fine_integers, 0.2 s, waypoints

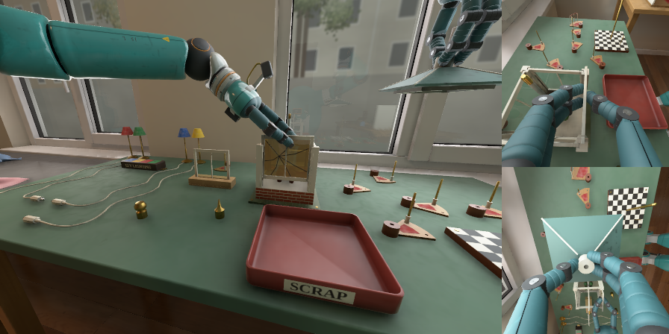R 578 -283 287, 0 1 -100, -99 12 0, 12, tips 0 -17 145, 12 11 146, -12 15 147. L 552 -17 141, -9 -76 -64, -99 12 -1, 0, tips 0 7 145, 12 -8 147, -12 -8 146. Base. Head 7 17. Camera 188 11 195, 95 11 -30, 12 -99 0
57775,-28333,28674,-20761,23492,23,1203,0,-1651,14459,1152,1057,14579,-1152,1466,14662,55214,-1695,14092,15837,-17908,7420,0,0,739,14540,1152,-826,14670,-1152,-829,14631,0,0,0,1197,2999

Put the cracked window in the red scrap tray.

57782,-28317,28767,-20774,23522,-1,35,0,255,13637,1152,-41,14067,-1152,-529,13765,55214,-1695,18493,15825,-17905,7351,0,0,-859,13695,1152,453,14096,-1152,358,14134,-21,-6,-4,1223,3006
